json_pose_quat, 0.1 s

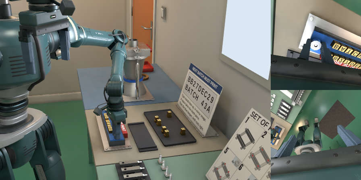R 369 -192 520, 0 0 -100, 0 -100 0, 110. L 266 280 53, 1 0 -100, -76 65 0, 26. Base. Camera 887 -752 749, -42 82 -38, 89 46 0
{"right": {"position": [0.369, -0.192, 0.520], "rotation": [0.000, -1.000, 0.000, 0.000], "gripper": 0.110}, "left": {"position": [0.266, 0.280, 0.053], "rotation": [0.003, -0.421, 0.907, -0.001], "gripper": 0.026}, "base": [0.000, 0.000, 0.000]}

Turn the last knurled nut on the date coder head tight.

{"right": {"position": [0.370, -0.192, 0.520]}, "left": {"position": [0.266, 0.281, 0.053], "rotation": [0.001, -0.183, 0.983, 0.002], "gripper": 0.018}}
